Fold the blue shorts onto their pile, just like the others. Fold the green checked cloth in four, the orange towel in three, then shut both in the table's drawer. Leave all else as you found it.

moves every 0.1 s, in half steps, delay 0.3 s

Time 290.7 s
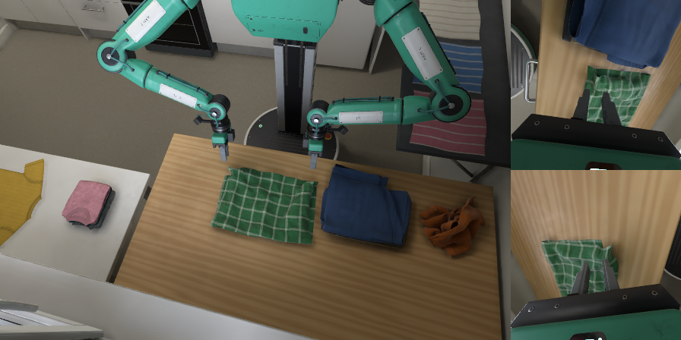C564 R444774395495591458512542590023e366691451 L528776385494591458489458410022e619700395

Re495524496 Le501526492
Re495524496 Le501528492
Re495524496 Le501528492
Re495524496 Le501528492
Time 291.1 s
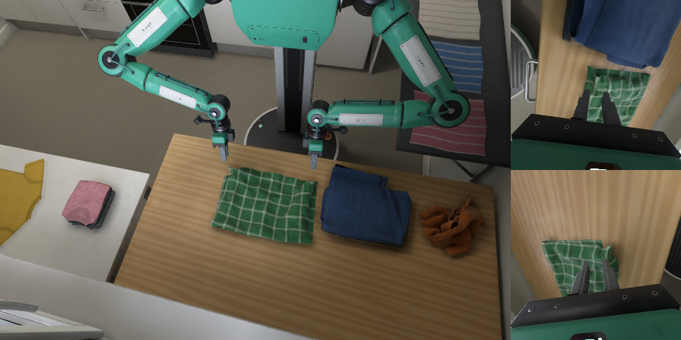C564 R444774395495591458512542590023e364696451 L528776385494591458489458410022e621706393

R500498500e495524496 L502500503e501526492
Re495524496 Le500526490
R500500500e498522497 Le499524491
R501500502e498520497 Le500522493
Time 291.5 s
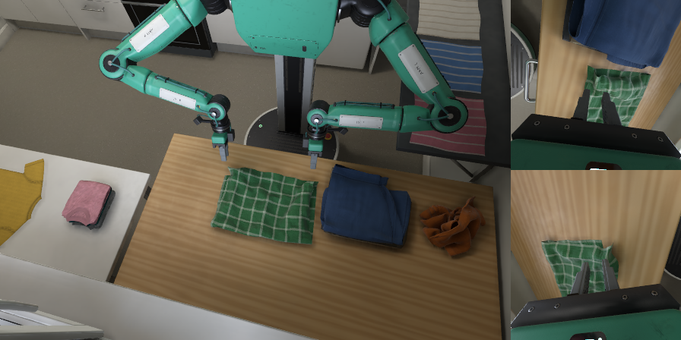C564 R444774395495591458512542590023e363701451 L528776385494591458489458410022e621712392

Re498516497 Le498518494
Re499514498 L500500503e498516494
R500500503e499514498 Le496514495
Re500512500
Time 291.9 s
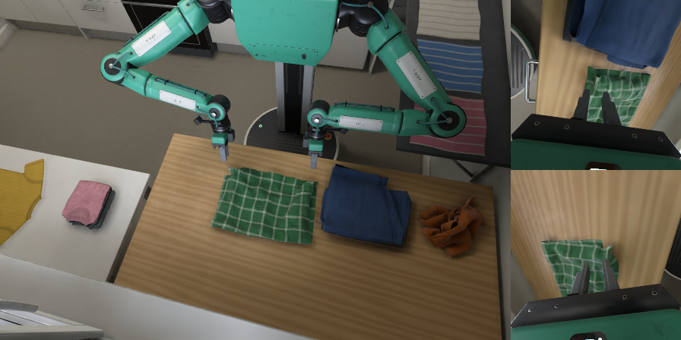C564 R444774395495591458512542590023e362705450 L528776385494591458489458410022e622717390

Re500510497 Le498510497
R501500502 L501500502
hold
hold
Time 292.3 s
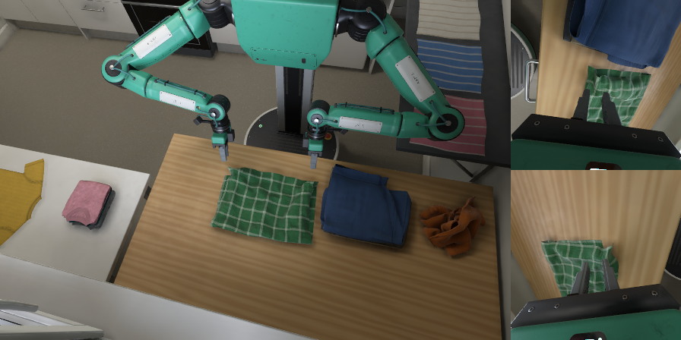C564 R444774395495591458512542590023e361708451 L528776385494591458489458410022e621720389

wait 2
B502500500
B512496500
B526491500
B538487500
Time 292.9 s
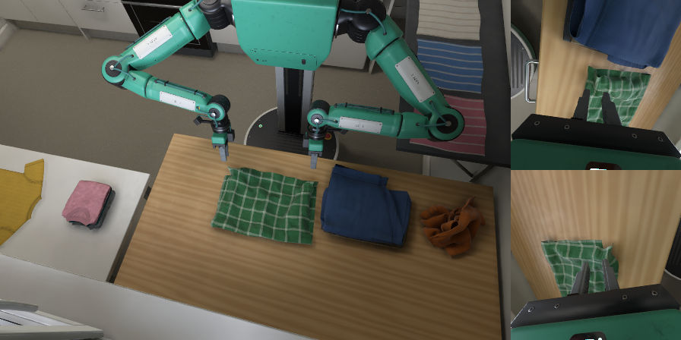C564 R444775395495591458512542590023e361708450 L528776385494591458489458410022e622720389

B542486500
B539487500
B528491500
B513496500
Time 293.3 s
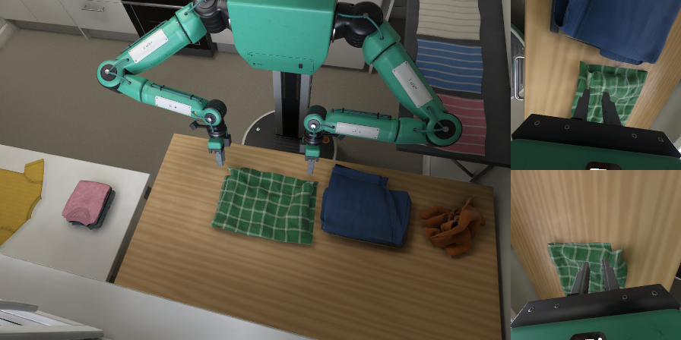C564 R439774387495591458512542590023e356708442 L523776377494590458489457410022e617720381

hold
L506496508500500500500
hold
hold
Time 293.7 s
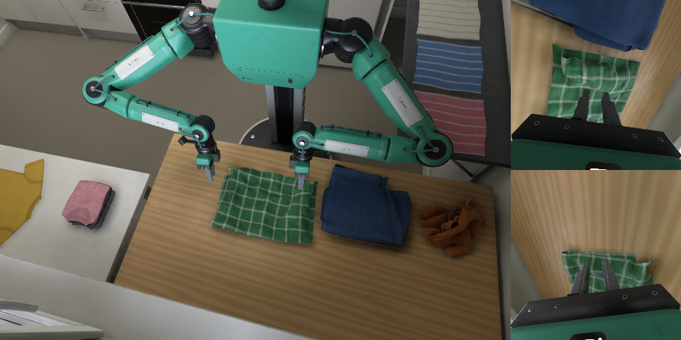C564 R431775375496591459512542590023e349708431 L516776365494591458488458410022e610721370

L496502495
hold
hold
hold
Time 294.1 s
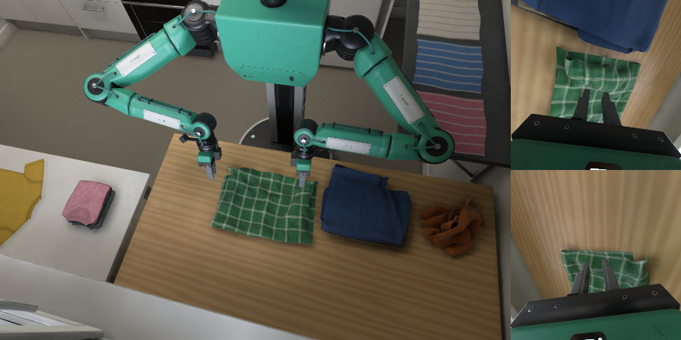C564 R432775376495591458512542590023e349708432 L517776367494591458488458410022e610720370

hold
hold
R505498494502494499530 L495498504502494499530
R513496483504486499500 L491498509504488499500
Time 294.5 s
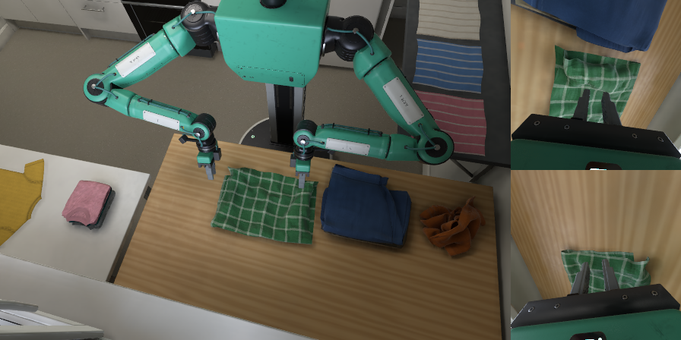C564 R432775376495591458512542590023e349708432 L516776366494591458488458410022e610720370

R519496472506480501500 L484498512507480500500
R523496464508474501500 L479500512507474500500
R528496460510470500500 L478500514508470501500
R528494457510468500500 L477498516510468500500
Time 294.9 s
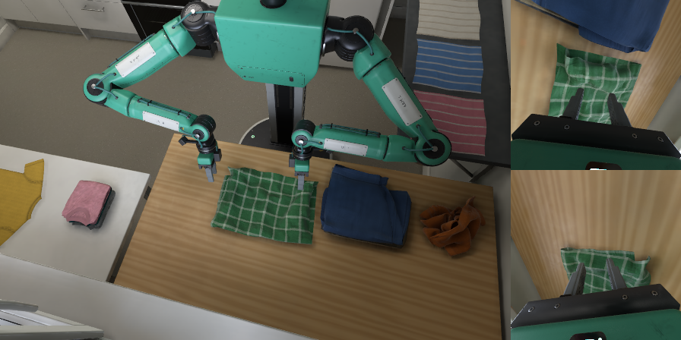C564 R433774375498591459508541591048e350708430 L515776367496591460492459409052e607721369

R531496458508466501500 L477498516510466500500
R530496459510466503500 L476498515510466503500e456520490
R531498461510468503500 L476500515510466503500e461506486
R534496461508468504500 L476500515510466503500e462492481
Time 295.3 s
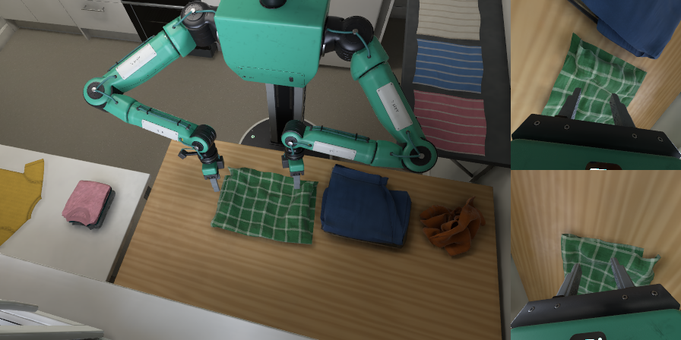C564 R439774366505594466488534593053e353705423 L511776369504594466511466407052e598727366

R534498461508466504500 L478498514510466503500e463484480
R535498463508466504500 L478498514508468504500e469482481
R535498463508466504500 L478498514509468506500e473480483
R533498464506466505500 L478498514507466507500e476478483
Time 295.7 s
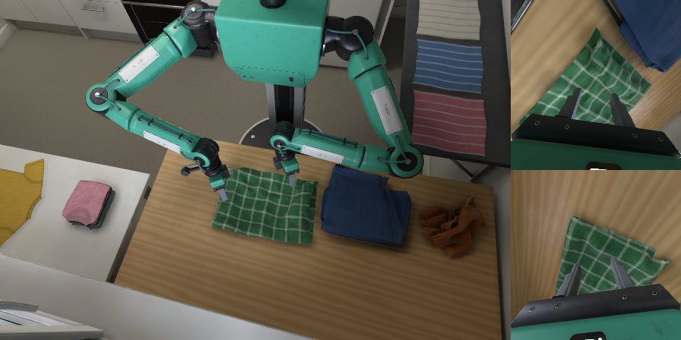C564 R445773357510596475465527590053e360702414 L506776372510596474535473410052e589728363

R534498465506466505500 L478500514507466507500e478482486
R535498467506468505500 L478498514507466507500e479484488
R535500467506468508500 L478500511507466507500e484496494
R537504469506466508500 L478504511507466507500
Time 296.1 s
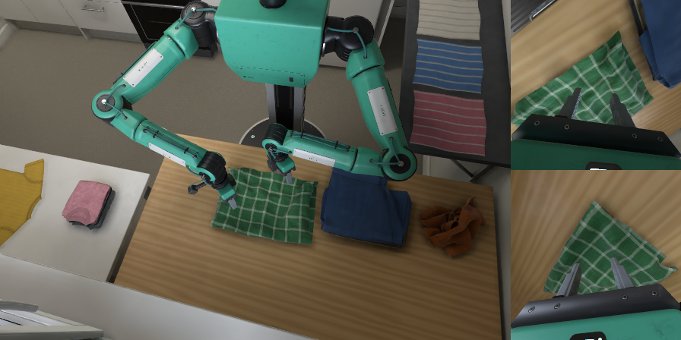C564 R452774349512598484443520580053e368700405 L501776374512598483557479420052e583724359

R538506470505466506500 L479508512506468508500
R538510470505466506500 L481508511505468506500
R538512470503466508500 L479510512503466508500
R538514470503466508500 L478514511504466509500
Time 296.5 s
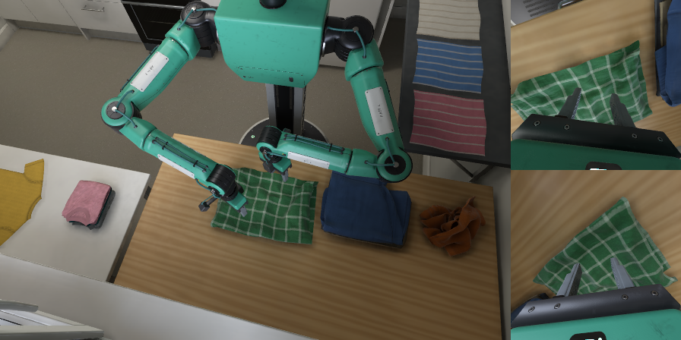C564 R460774342510599491425513564053e378699396 L496776376510599491575486436052e579724358

R539518472503468508500 L478518511504466509500
R539522472501468509500e567504469 L480520510503466508500
R539530472501466509500 L480528510501468509500
R536538474500468507500 L481538508501470509500
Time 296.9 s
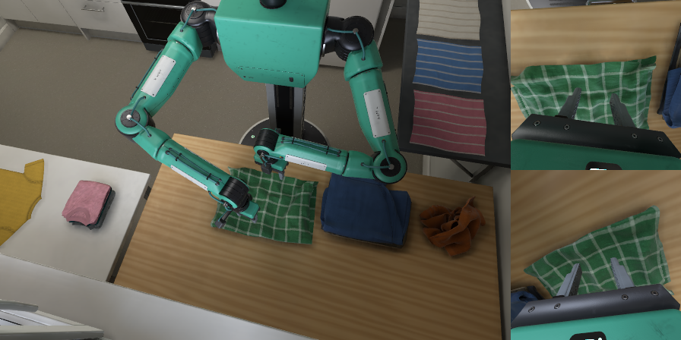C564 R468777335506600497410507544053e390701389 L491779378506600497589493456052e578729360

R524548485501480504500 L487546507502480506500
R510550493500490503500 L494548505500490503500
R502540499 L497540502e501512509
R498528501 L498528504e501506504
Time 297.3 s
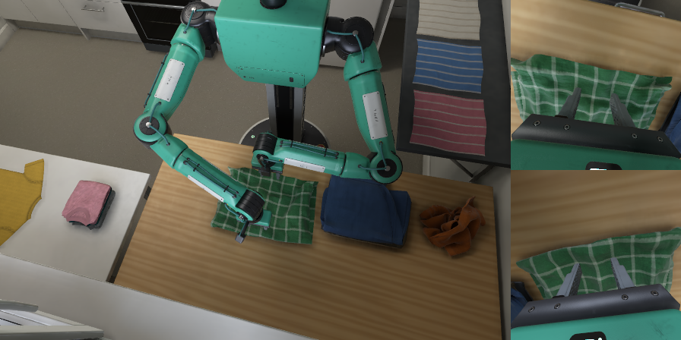C564 R476783329501600500402501522053e404703384 L487785380501600500598499478052e577736363

R500514503 L500514503
hold
hold
hold
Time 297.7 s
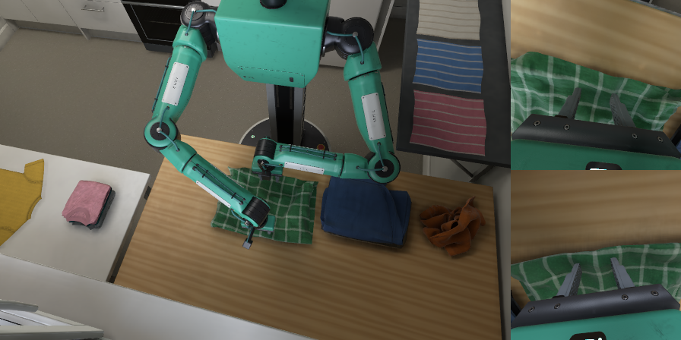C564 R477792328500600500401499517053e408708383 L486794380500600500598500483052e577740366

hold
hold
L498498501
R497498502 L497498502
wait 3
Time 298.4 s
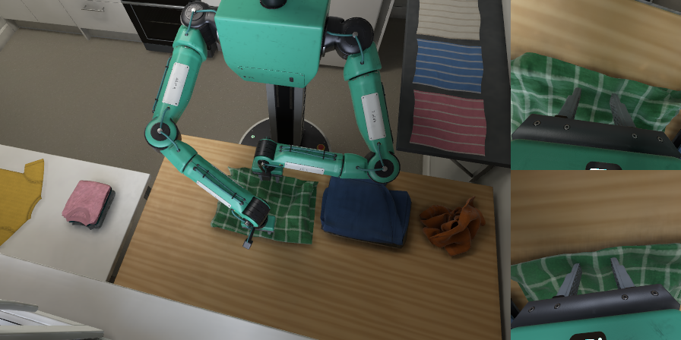C564 R477793328500600500402500517053e408709383 L486794380500600500598500482052e578740366

R498506504 L500506503
R498514504500502500500 L500514503500502500500
R495518504 L500518500
R495518504499502498500 L500516500500502500500
R495518504499502498500 L500516503500502500500
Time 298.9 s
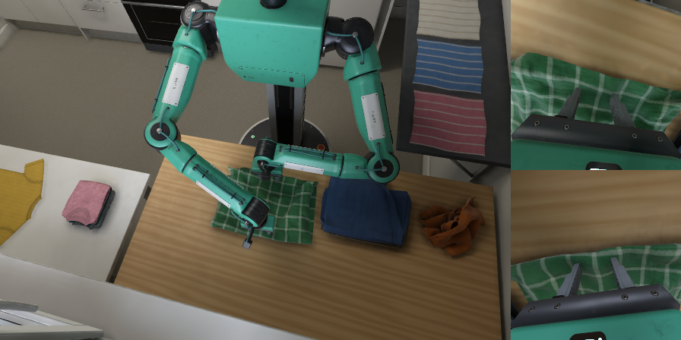C564 R477793328500600500402500517053e408709384 L486795380500600500598500482052e577740366

R495516504500504500500 L500516503
R497508502 L500510503500502500500
hold
hold
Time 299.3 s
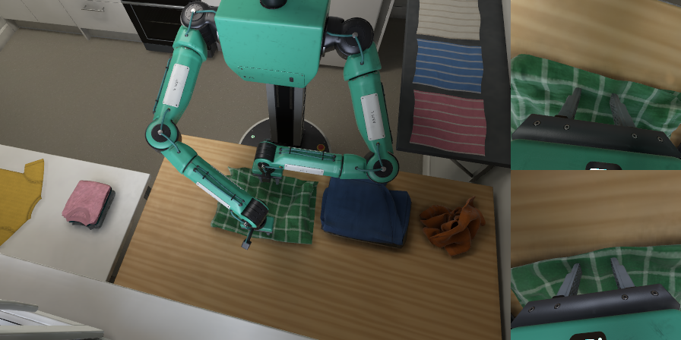C564 R476798329500600500402500519053e408712384 L486799380500600500598500481052e577742367

hold
R500500503
R500502503 L500500500
R500504503 L500504500
R500506503 L500506503
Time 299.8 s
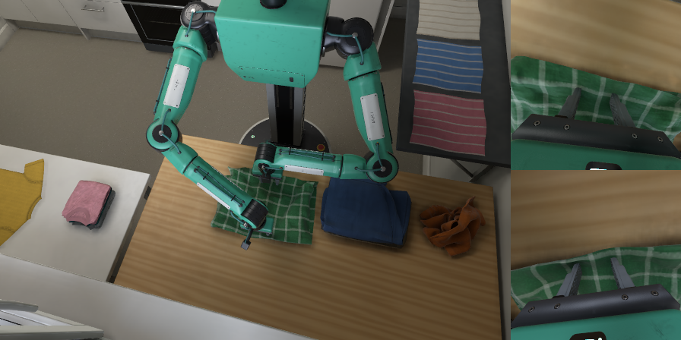C564 R476799329500600500402500520053e408713385 L486800381500600500598500480052e577742367

R500506503 L500506503
R500506503
hold
hold
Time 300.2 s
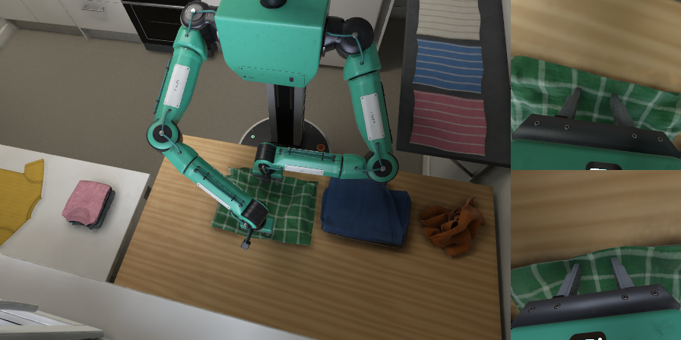C564 R476800329500600500402500520053e408713385 L486801380500600500598500480052e578742367

hold
hold
L500504503
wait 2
R500506503500500500490 L500504503500500500490
R500504503500500500490 L500504503500500500490
R500504503500500500490 L501504502502500499490
R500506503500500500490 L501506502502500499490
R500506503500500500490 L501506502500500500490
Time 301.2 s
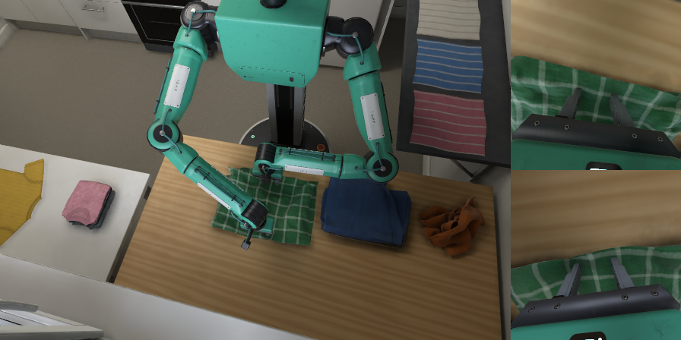C564 R476800329500600500402500520051e408713385 L486801381500600500598500480043e578742367

R500506503500500500490 L501504502499500498490
R500504503502500499490 L501504502499500498490
R500506503502500499490 L501506502500500500490
R500506503500500500490 L501506502500500500490
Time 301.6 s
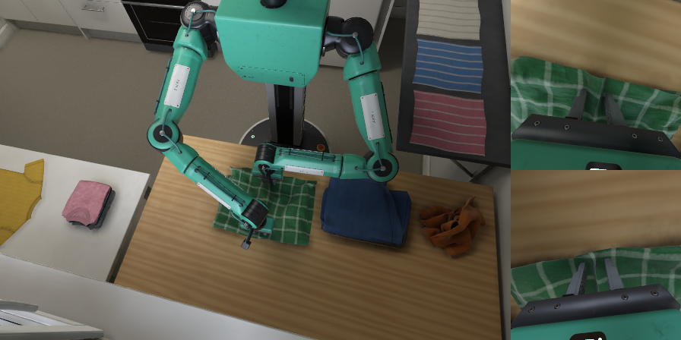C564 R476800329500600500402500520032e408713385 L486801380500600501598501480032e578742367

R500506503500500500493 L501504502500500500493
R500504503500500500493 L501504502500500500493
L500506503
R500506503
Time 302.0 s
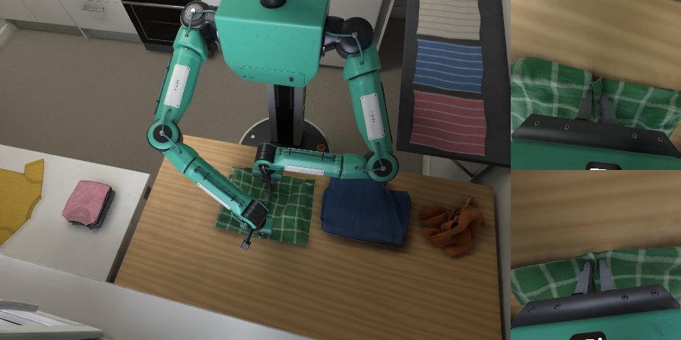C564 R476800329500600500402500520013e408713385 L486801380500600500598500480014e578742367

hold
L500504503
hold
hold
L501506502
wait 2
L500504503
hold
L500506503
hold
R500504503
hold
R500506503499500498490
L500504503
R500506503500500500500
hold
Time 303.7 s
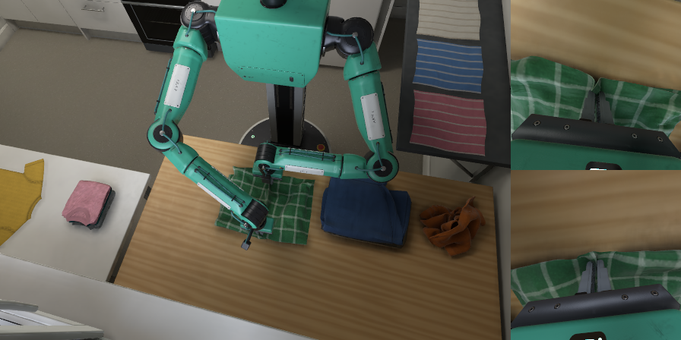C564 R476800329500600500402500520006e408713385 L486801380500600500598500480005e578743367

L501506502
hold
hold
hold
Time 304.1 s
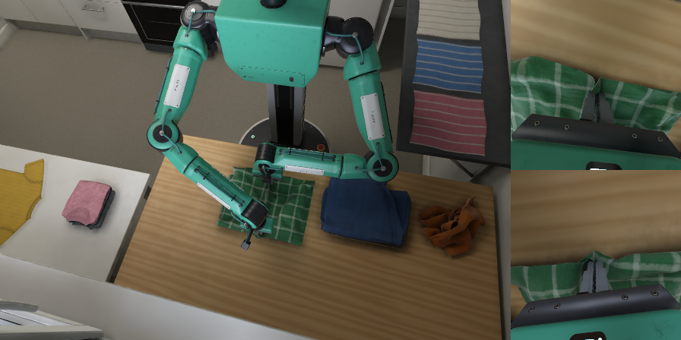C564 R476800329500600500402500520002e408713385 L486801380500600500598500480005e578743367

hold
R500504503
L500504503
R500506503
L500506503
hold
hold
hold
hold
L501504502
hold
hold
R500504503 L500506503
hold
R500506503
hold
L500504503
hold
hold
L501506502
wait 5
L500504503
hold
hold
hold
R500498503 L500498503
R500490503 L500490503
R498478501 L500478503
R498466501 L500468503
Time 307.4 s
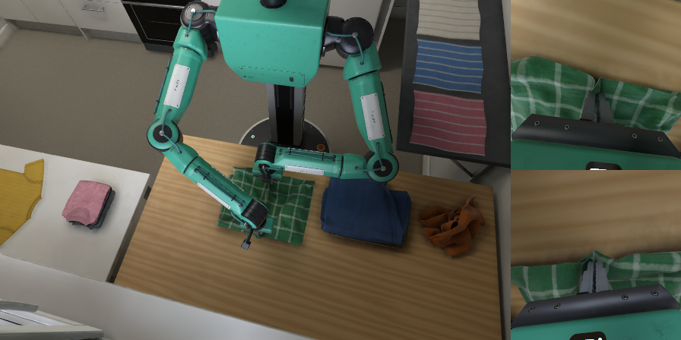C564 R476800329500600500402500520002e408713385 L486801380500600500598500480005e578743367

R498460501 L500462503499500498500
R498460501 L500460503
R498460501 L500460503
R498460501 L500460503
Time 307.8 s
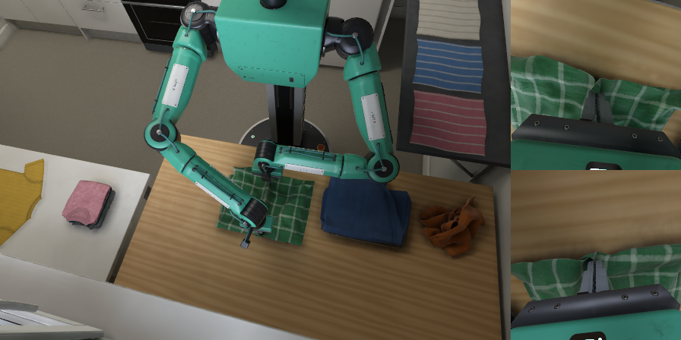C564 R476795329500600500402500520002e407711385 L486796380500600500598500480005e578742367

R500458500 L500460503
R501460502e499476496 L500462503
R500464503 L500464503
R498468501 L500468503
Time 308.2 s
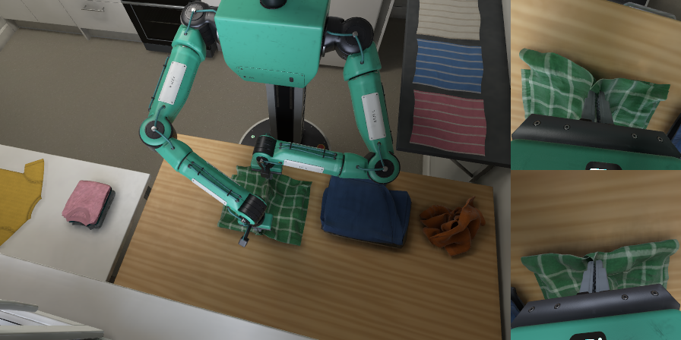C564 R475787329500600500402500520002e405707384 L486788381500600500598500480005e577739365

R498476501 L500476503
R498484501 L498484501
L498490501
R500496503 L500496503
